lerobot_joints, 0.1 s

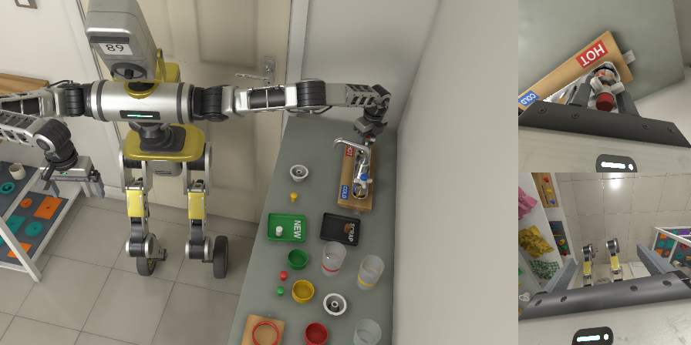R joints 120 34 -93 102 -62 98 -110, 388 -111 258, 0 0 -100, 0 -100 0, 110. L joints 147 64 78 65 50 66 -89, -27 731 71, 0 0 -100, -56 83 0, 41. Torso joints 386. Camera 1116 371 1190, -66 -1 -75, -3 100 2
{"right_j1.pos": 120.2, "right_j2.pos": 33.8, "right_j3.pos": -93.1, "right_j4.pos": 102.4, "right_j5.pos": -62.4, "right_j6.pos": 97.9, "right_j7.pos": -110.1, "right_grip.pos": 100, "left_j1.pos": 146.5, "left_j2.pos": 64.1, "left_j3.pos": 77.6, "left_j4.pos": 65.3, "left_j5.pos": 49.8, "left_j6.pos": 65.9, "left_j7.pos": -89.2, "left_grip.pos": 37, "t1.pos": 385.5}

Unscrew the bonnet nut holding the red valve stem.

{"right_j1.pos": 120.2, "right_j2.pos": 33.8, "right_j3.pos": -93.1, "right_j4.pos": 102.4, "right_j5.pos": -62.4, "right_j6.pos": 97.9, "right_j7.pos": -110.1, "right_grip.pos": 100, "left_j1.pos": 143.6, "left_j2.pos": 64.4, "left_j3.pos": 78.2, "left_j4.pos": 65.3, "left_j5.pos": 52.2, "left_j6.pos": 66.9, "left_j7.pos": -73.6, "left_grip.pos": 28, "t1.pos": 385.5}
